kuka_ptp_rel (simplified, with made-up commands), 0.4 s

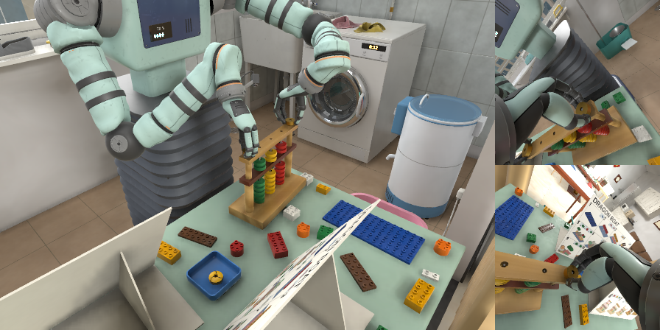R joints 30 8 -38 118 60 -164 137, 416 -78 931, 1 0 -100, 90 -44 1, 17, tips 11 25 104, 20 56 105, 5 53 105. L joints 62 37 -57 87 150 -129 -58, 395 112 929, 0 0 -100, 97 25 0, 19, tips 12 -21 104, 20 -53 105, 5 -53 105. Torso joints 293. Base. Camera 864 -548 1320, -58 60 -55, 74 68 -3

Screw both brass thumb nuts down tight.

R: GRIP(3.4)
R: SET_thumb({thumb_x -5.9, thumb_y -14.6, thumb_z 4.9})
R: SET_index({index_x 1.4, index_y 8.7, index_z 2.9})
R: SET_middle({middle_x 0.0, middle_y 4.2, middle_z 1.8})
L: PTP_REL {A1 -0.01, A2 0.03, A3 0.03, A4 -0.03, A5 0.01, A6 0.19, A7 0.17}
L: GRIP(5.2)
L: SET_thumb({thumb_x -1.4, thumb_y 11.0, thumb_z 3.0})
L: SET_index({index_x 0.5, index_y -7.4, index_z 1.9})
L: SET_middle({middle_x 0.2, middle_y -4.7, middle_z 2.8})
